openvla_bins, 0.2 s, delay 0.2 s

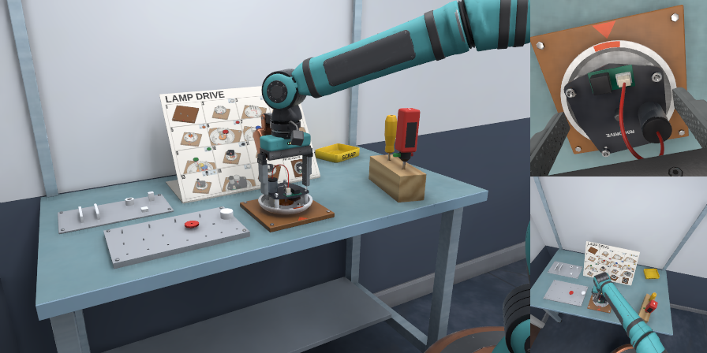R 49 19 1006, 2 95 32, -88 17 -44, 103. Base. Camera 410, -3 -95 -32

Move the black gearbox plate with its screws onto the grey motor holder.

128 128 128 128 128 128 239 128 128 128
